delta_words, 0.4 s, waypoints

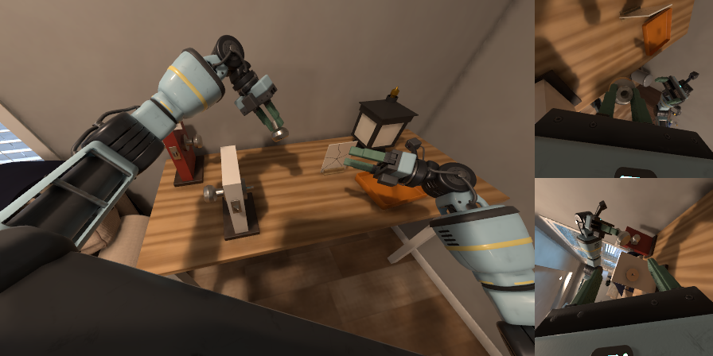R 224 300 372, -90 1 43, 26 81 52, 80. L 24 269 491, 60 78 -16, 73 -62 -30, 24. Base. Camera 576, 0 71 70, 100 0 0

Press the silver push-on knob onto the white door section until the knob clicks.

R left 19 up 21 away 23 tipaway 15 ccw 1 tipright 8 L right 28 up 13 near 13 tipnear 11 ccw 13 tipright 2 close 24 B500500500
